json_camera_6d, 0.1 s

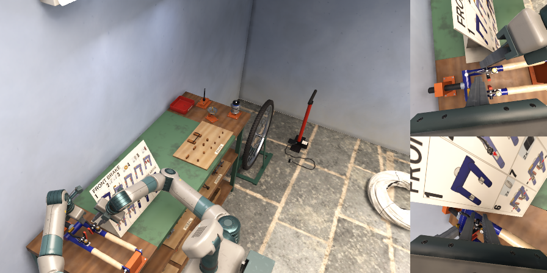R -510 401 1698, -58 49 65, 77 59 24, 22. L -565 388 1641, 9 54 84, 88 35 -31, 0. Base. Camera 1568, 6 -75 -66
{"right": {"position": [-0.510, 0.401, 1.698], "rotation": [0.269, -0.641, 0.719, 0.768, 0.594, 0.242], "gripper": 0.022}, "left": {"position": [-0.565, 0.388, 1.641], "rotation": [0.460, -0.770, 0.442, 0.884, 0.346, -0.315], "gripper": 0.000}, "base": [0.000, 0.000, 0.000]}

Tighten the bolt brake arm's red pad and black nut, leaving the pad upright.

{"right": {"position": [-0.513, 0.402, 1.700], "rotation": [0.269, -0.640, 0.720, 0.767, 0.595, 0.242], "gripper": 0.022}, "left": {"position": [-0.564, 0.388, 1.641], "rotation": [0.459, -0.770, 0.443, 0.884, 0.346, -0.315], "gripper": 0.000}, "base": [0.000, 0.000, 0.000]}
